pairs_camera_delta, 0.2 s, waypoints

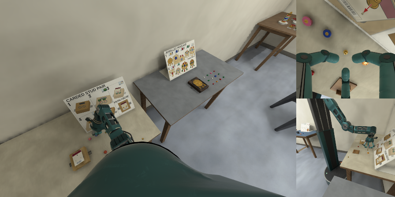R -327 240 829, 0 59 81, 79 -49 37, 32, tips 0 -24 136, 21 12 136, -21 12 136. Base. Camera 852, 0 -59 -81

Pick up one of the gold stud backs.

position x=+0 y=+8 z=+11 rotation rx=+0.1 ry=-0.1 rz=+0.0 grip=-8 thumb thumb_x=+0 thumb_y=+5 thumb_z=+0 index index_x=-4 index_y=-2 index_z=+0 middle middle_x=+4 middle_y=-2 middle_z=+0 | base forward=+0 left=+0 turn_left=+0.0
